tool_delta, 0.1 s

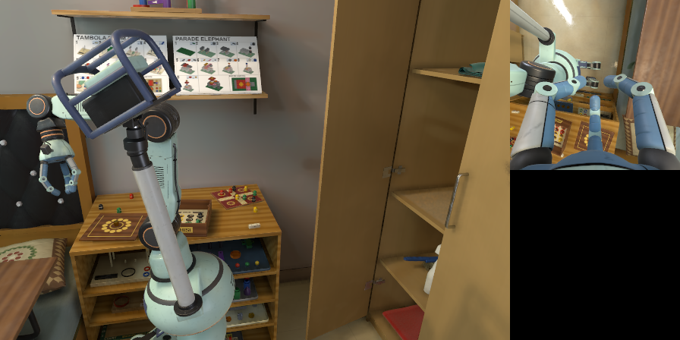R -565 443 957, 25 91 -34, -93 32 19, 32, tips 0 -24 147, 21 12 147, -20 12 146. Base. Camera 858, 0 36 93, 100 -1 0

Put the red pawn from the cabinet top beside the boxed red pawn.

R447519499499487500501t500499500i499500501m500500500 B500500500
